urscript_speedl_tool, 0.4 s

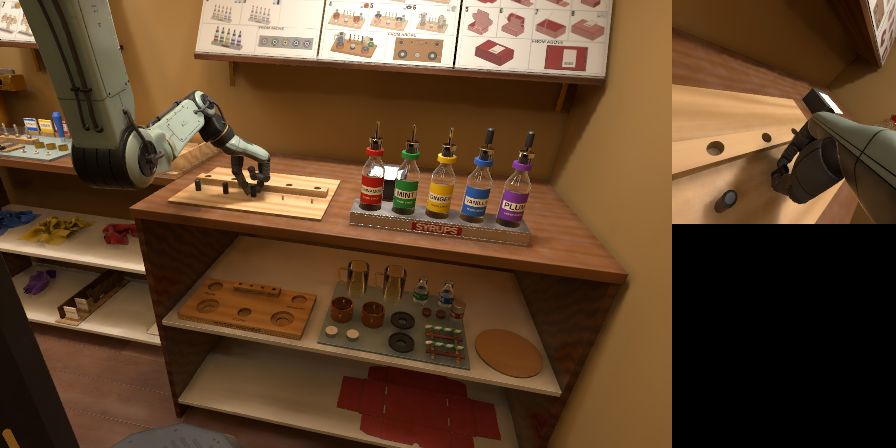R -215 402 1009, 4 100 2, 89 -5 46, 2, tips 20 40 149, 22 69 150, 8 53 83, -13 48 74. Base. Camera 439, 2 45 89, 100 -4 0

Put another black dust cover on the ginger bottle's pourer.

speedl(in_tool([0.000, 0.001, -0.030, 0.00, 0.00, 0.00]), a=5)
rq_move(255)
set_thumb([0.000, 0.000, 0.000])
set_index([0.000, 0.000, 0.000])
set_middle([0.000, 0.000, -0.009])
set_ring([0.000, 0.003, -0.007])
set_base([0.000, 0.000, 0.000])
